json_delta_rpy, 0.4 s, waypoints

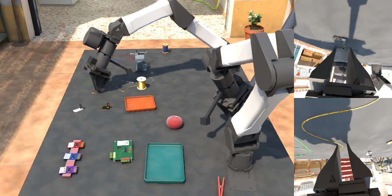R 580 -59 814, 42 36 -83, -65 76 0, 19. L 77 105 839, -42 -40 -82, 69 -72 0, 28. Camera 203 1025 1455, 14 -84 -52, -99 -15 -3

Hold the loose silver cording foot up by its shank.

{"right": {"position": {"x": -0.2, "y": -0.1, "z": -0.1}, "rotation": {"roll": 0.4, "pitch": -1.0, "yaw": 0.0}}, "left": {"position": {"x": -9.3, "y": -11.7, "z": -20.1}, "rotation": {"roll": 0.1, "pitch": -0.7, "yaw": 1.2}}}
